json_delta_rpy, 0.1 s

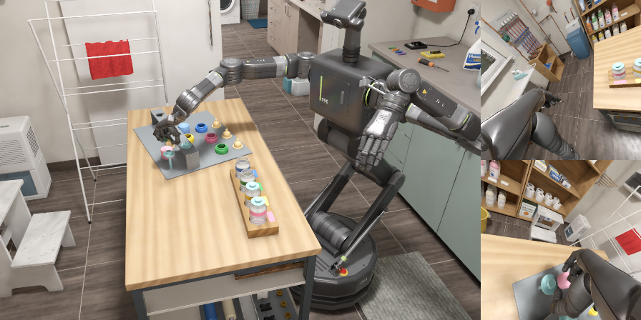R 670 -308 127, 0 0 -100, 53 -85 0, 21, tips 16 22 107, 17 72 108, 6 44 74, -10 40 66, -22 39 60. L 351 396 317, 0 0 -100, -97 -25 0, 96, tips 15 12 123, 21 -106 124, 4 -106 125, -13 -107 122, -28 -104 102. Base. Camera 1201 979 950, -47 -69 -55, -82 57 -2

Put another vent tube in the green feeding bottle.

{"right": {"position": {"x": 0.4, "y": -0.3, "z": 0.1}, "rotation": {"roll": 0.0, "pitch": -0.1, "yaw": -0.1}}, "left": {"position": {"x": -0.4, "y": 0.1, "z": -0.4}}}
